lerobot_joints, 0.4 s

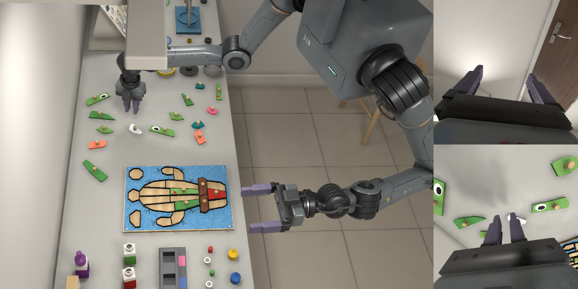R joints 18 10 24 67 -29 -87 -47, 498 -430 69, 0 0 -100, -77 63 0, 21. L joints -36 14 22 137 -25 -7 29, 428 296 399, 97 -26 -3, 26 97 0, 94. Torso joints 573. Base. Camera 875 893 1470, -32 -57 -75, -91 40 8
{"right_j1.pos": 17.6, "right_j2.pos": 9.5, "right_j3.pos": 23.5, "right_j4.pos": 67.3, "right_j5.pos": -29.1, "right_j6.pos": -87.0, "right_j7.pos": -46.9, "right_grip.pos": 22, "left_j1.pos": -35.6, "left_j2.pos": 14.0, "left_j3.pos": 22.2, "left_j4.pos": 137.1, "left_j5.pos": -24.7, "left_j6.pos": -6.7, "left_j7.pos": 28.6, "left_grip.pos": 100, "t1.pos": 572.9, "forward.pos": 0.0, "left.pos": 0.0, "turn_left.pos": 0.0}

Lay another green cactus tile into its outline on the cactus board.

{"right_j1.pos": 17.6, "right_j2.pos": 9.5, "right_j3.pos": 23.4, "right_j4.pos": 67.3, "right_j5.pos": -29.0, "right_j6.pos": -87.0, "right_j7.pos": -46.8, "right_grip.pos": 22, "left_j1.pos": -35.5, "left_j2.pos": 14.0, "left_j3.pos": 22.2, "left_j4.pos": 137.1, "left_j5.pos": -24.7, "left_j6.pos": -6.7, "left_j7.pos": 28.6, "left_grip.pos": 100, "t1.pos": 572.9, "forward.pos": 17.1, "left.pos": -8.9, "turn_left.pos": 5.2}
